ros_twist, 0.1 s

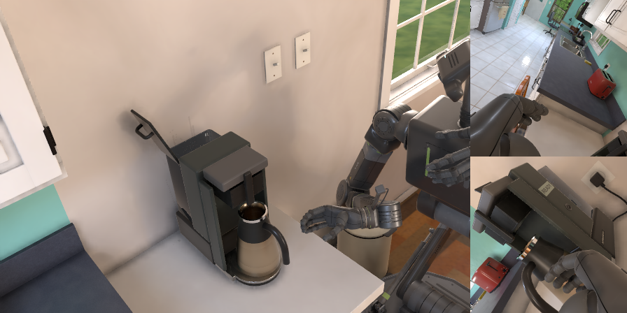R 438 -177 175, 100 5 -1, 5 -100 0, 63, tips 15 8 124, 21 86 125, 4 86 125, -13 86 121, -28 88 109. L 322 62 500, 35 -83 -43, -90 -42 8, 96, tips 15 12 123, 21 -106 124, 4 -106 125, -13 -107 122, -28 -104 102. Camera 1113 455 1115, -46 -66 -59, -77 63 -10

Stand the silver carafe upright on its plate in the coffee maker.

finished: true
